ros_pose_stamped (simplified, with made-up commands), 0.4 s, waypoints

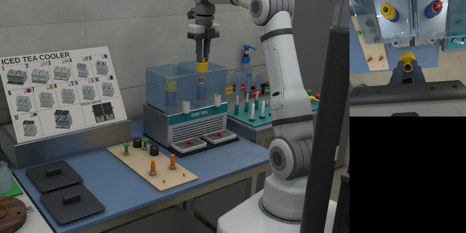R 562 -200 351, 0 0 -100, -19 -98 0, 20. Camera -405 960 691, 64 -68 -35, -72 -69 2
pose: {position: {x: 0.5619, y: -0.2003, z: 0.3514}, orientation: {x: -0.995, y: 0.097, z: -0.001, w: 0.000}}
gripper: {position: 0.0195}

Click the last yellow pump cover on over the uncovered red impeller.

pose: {position: {x: 0.6463, y: -0.3043, z: 0.3552}, orientation: {x: -0.995, y: 0.097, z: -0.002, w: -0.002}}
gripper: {position: 0.0000}
